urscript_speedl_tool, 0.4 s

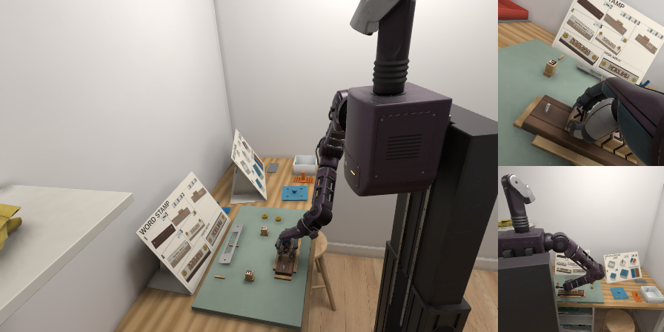R 53 771 784, -20 95 -22, -93 -12 34, 19, tips 13 23 104, 20 54 105, 5 55 105, -9 36 47, -18 35 43. Base. Camera 835, -5 45 89, 99 11 0

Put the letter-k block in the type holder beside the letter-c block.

speedl(in_tool([0.000, 0.000, 0.000, 0.00, 0.00, 0.00]), a=5)
rq_move(173)
set_thumb([-0.005, -0.058, 0.016])
set_index([0.002, 0.036, 0.008])
set_middle([0.001, 0.032, 0.009])
set_ring([0.000, 0.000, 0.000])
set_little([0.000, 0.000, 0.000])
set_base([0.000, 0.000, 0.000])
